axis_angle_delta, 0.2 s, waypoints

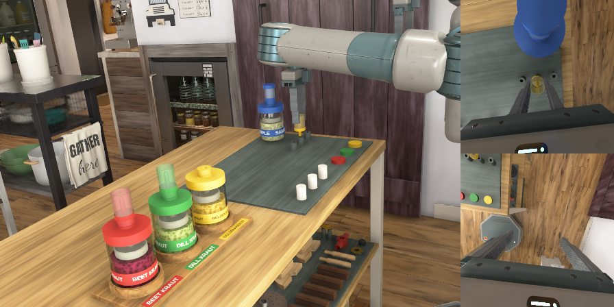R 349 -466 277, 0 0 -100, 0 -100 0, 128. L 603 -156 97, 0 0 -100, -1 -100 0, 35. Base. Camera -35 1207 532, 53 -78 -34, -84 -53 -10

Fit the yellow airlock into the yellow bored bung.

right position: 0.0 0.0 0.0; rotation: -0.99 -0.15 0.02 0.1
left position: -0.2 2.5 6.7; rotation: 0.60 0.79 -0.15 0.2; gripper: 2.5
base: 0.0 0.0 0.0
